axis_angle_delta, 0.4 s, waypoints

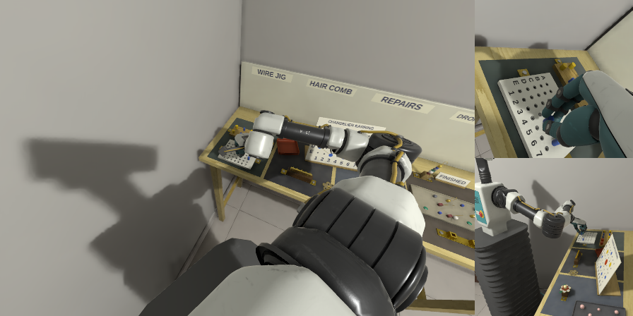R 405 -371 905, 13 -6 -99, 89 -44 14, 1, tips 15 40 125, 24 56 126, 6 56 125, -10 42 59, -22 41 54. Base. Head -40 49. Camera 69 -56 1436, 47 -42 -77, -64 -76 2

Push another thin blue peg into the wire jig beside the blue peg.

position: 0.0 0.0 -1.2; rotation: 0.51 0.78 0.36 0.1; gripper: 0.1; thumb: 0.1 0.7 -0.2; index: 0.0 -0.3 -0.1; middle: 0.0 -0.4 -0.2; ring: 0.1 -0.1 0.1; little: 0.0 0.0 0.0
base: 0.0 0.0 0.0
